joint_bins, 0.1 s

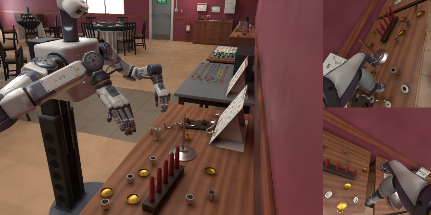R joints 66 73 -47 130 62 -97 66, 470 -332 373, 0 0 -100, 94 -34 0, 96, tips 15 -12 123, 21 106 124, 4 106 125, -13 107 122, -28 104 102. L joints 7 56 -12 130 62 -72 -2, 422 235 198, 0 0 -100, -73 68 1, 64, tips 15 -8 124, 23 -87 125, 6 -87 125, -10 -40 66, -21 -39 60. Torso joints 722. Base. Camera 842 -1004 769, -29 87 -40, 95 32 2

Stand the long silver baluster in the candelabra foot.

128 128 128 128 128 128 128 255 128 128 128 128 128 128 128 128 128 128 128 128 128 128 128 128 121 118 122 121 133 120 171 128 128 128 128 128 128 128 128 128 128 128 128 128 128 128 128 128 128 128
